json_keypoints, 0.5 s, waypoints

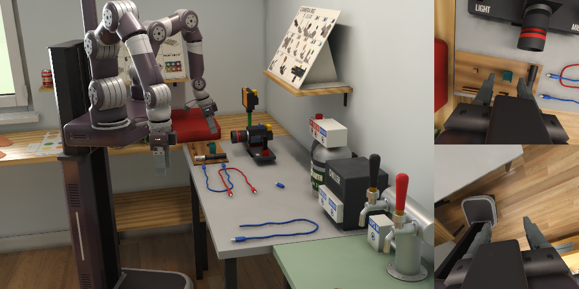R 292 -367 229, 0 1 -100, 12 -99 -1, 71. L 282 406 123, 22 11 -97, 34 -94 -3, 50. Base. Camera 747 -1725 766, -20 93 -31, 98 19 -4
{"right": {"points": [292.5, -367.4, 349.1, 286.5, -321.5, 229.4, 297.6, -411.8, 228.8]}, "left": {"points": [254.8, 393.1, 239.2, 293.7, 373.7, 122.1, 269.9, 439.1, 124.0]}, "base": [0.0, 0.0, 0.000]}

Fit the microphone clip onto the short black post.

{"right": {"points": [292.4, -368.0, 348.2, 286.5, -322.2, 228.5, 297.5, -412.5, 227.9]}, "left": {"points": [247.5, 388.8, 175.6, 289.1, 367.4, 59.8, 264.5, 432.5, 59.8]}, "base": [0.1, -0.2, 0.000]}
